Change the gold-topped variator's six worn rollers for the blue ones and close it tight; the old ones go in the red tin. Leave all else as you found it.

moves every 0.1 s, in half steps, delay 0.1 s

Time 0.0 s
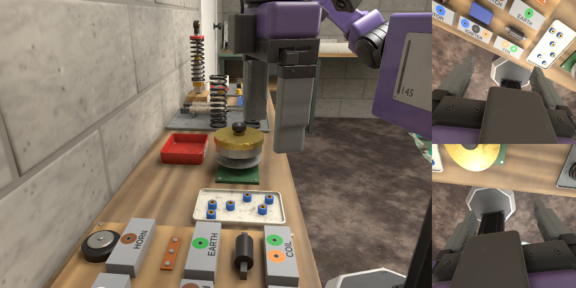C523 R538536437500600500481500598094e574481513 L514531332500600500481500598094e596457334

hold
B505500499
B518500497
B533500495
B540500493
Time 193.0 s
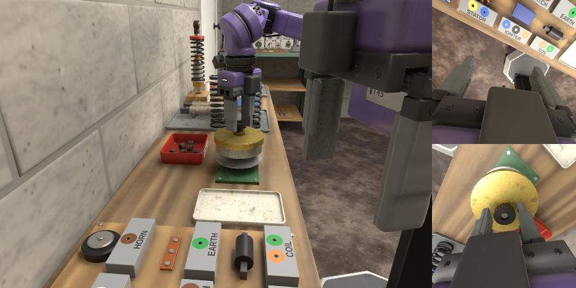C523 R513561420500600500443501418044e536502501 L525531302500600499483501598094e604484276

R500500500500352502500e493542503
R500500500500352500500
R500500500500352500500
R500500500500352500500e495542503
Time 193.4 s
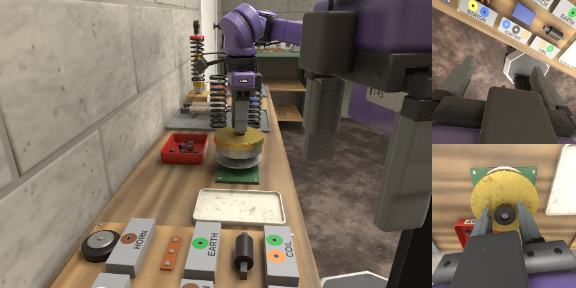C523 R513561420500600500538500408044e535509501 L525531302500600499483501598094e604485276

R500500500500350500500
R500500500500350500500
R500500500500360500500e495536495
R500500500500402500500
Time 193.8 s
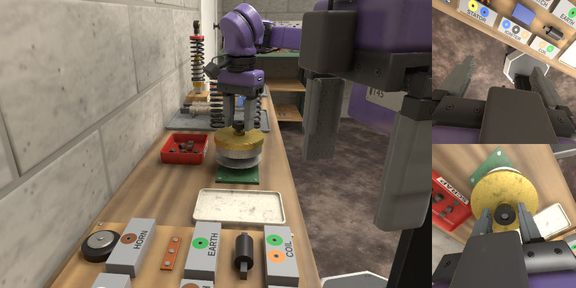C523 R513561420500600500592500461044e534516501 L525531302500600499483501598094e604485276

R500500500500456500460
R500500500500532500460
R500500502500592500468e504474503
R500500502500632500500
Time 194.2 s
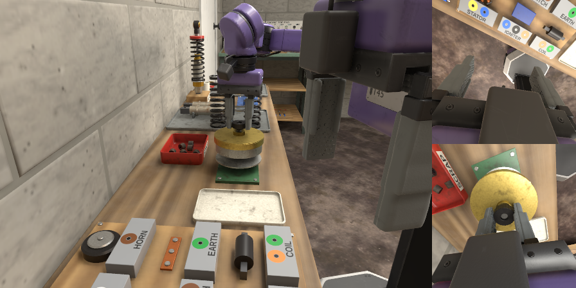C523 R513561420500600500587500451033e534515501 L525531302500600499483501598094e604485276

R500500502500646500500e506464503
R500500502500650500500
R500500502500648500500e504466499
R500500502500648500500
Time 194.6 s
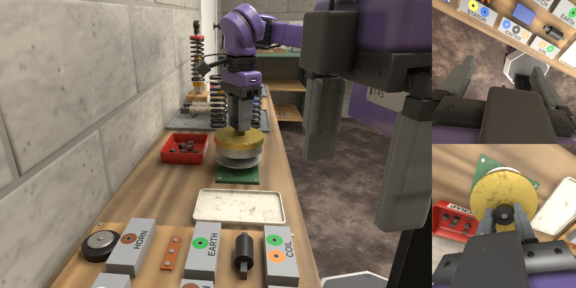C523 R513561420500600500527500404033e535509501 L525531302500600499483500598094e604485276

R500500502500648500500
R500500502500650500500e507462497
R500500502500650500500
R500500502500650500500e507466495
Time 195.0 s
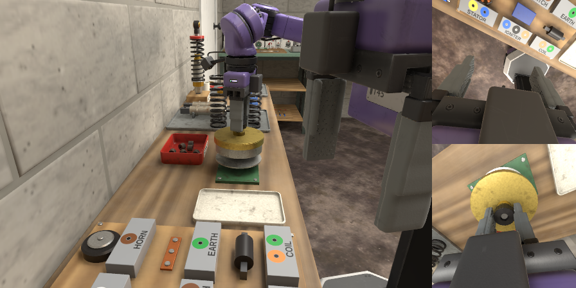C523 R513561420500600500443500418033e536502501 L525531302500600499483500598094e604484276

R500500502500648500500
R500500502500648500500e509462494
R500500502500648500500
R500500502500650500500e512460492
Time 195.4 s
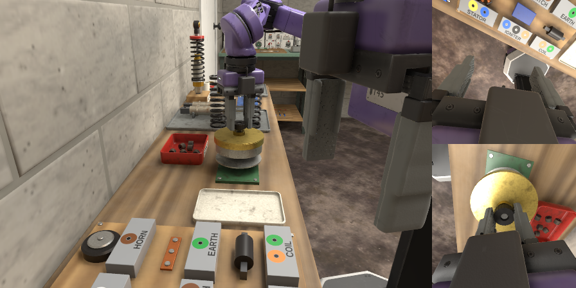C523 R513561420500600500400500504033e538496500 L525531302500600499483500598094e604485276

R500500502500650500500
R500500502500650500500e512460490
R502500502500648500500
R502500502500648500500e515456487
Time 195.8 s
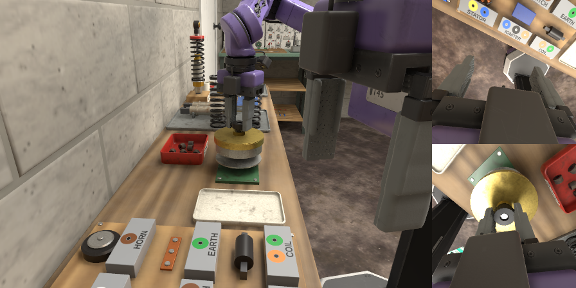C523 R513561420500600500440500580033e540488498 L525531302500600499483501598094e604485276

R502500502500648500500
R502500502500648500500e520452481
R502500502500650500500
R502500502500650500500e523448474
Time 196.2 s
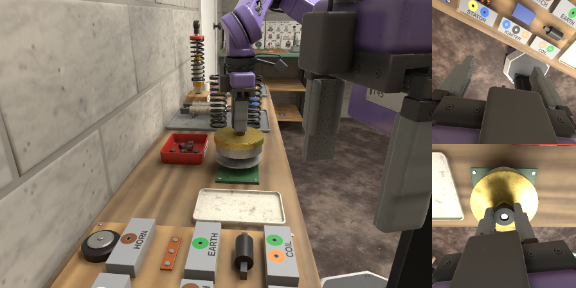C523 R513562420500600500513500599033e543480494 L525531302500600499483501598094e604485276

R502500502500650500500
R502500502500648500500e527446465
R502500502500640500500
R500500502500600500500
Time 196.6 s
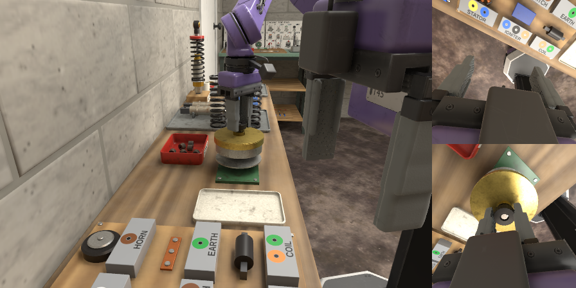C523 R513562420500600500585500553033e547470488 L525531302500600499483501598094e604485276

Re511482484
hold
hold
hold
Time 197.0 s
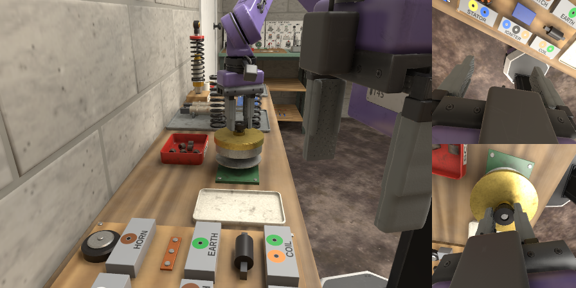C523 R513562420500600500595500532033e549468486 L525531302500600499483501598094e604485276

R500500500500500500500
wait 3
R500500500500450500511
R500500500500400500500e479538533
R500500500500364500500
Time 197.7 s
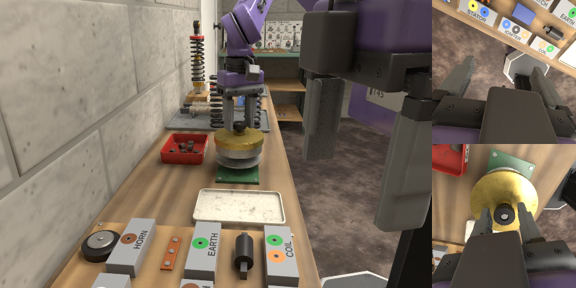C523 R513562420500600500584500554044e548470488 L525531302500600499483500598094e604485276

R500500502500354502500e472560541
R500500502500352502500
R500500502500352500500e475558534
R500500500500352500500
